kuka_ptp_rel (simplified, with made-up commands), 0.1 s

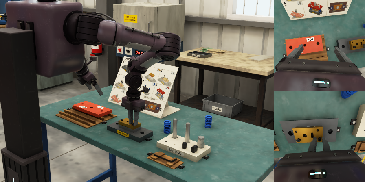R joints 74 38 -110 102 -63 -18 -29, 388 -151 73, -1 0 -100, 2 -100 0, 20. L joints 11 47 -37 127 -61 -60 -78, 412 135 169, 49 -13 -86, -25 -97 0, 110. Torso joints 906. Base. Camera -762 -1142 724, 73 61 -31, 64 -76 0

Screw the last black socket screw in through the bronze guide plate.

R: PTP_REL {A1 1.88, A2 -0.88, A3 -2.50, A4 0.13, A5 1.25, A6 0.98, A7 -11.69}
L: PTP_REL {A1 -0.01, A2 0.03, A3 -0.02, A4 -0.01, A5 0.10, A6 0.02, A7 -0.07}
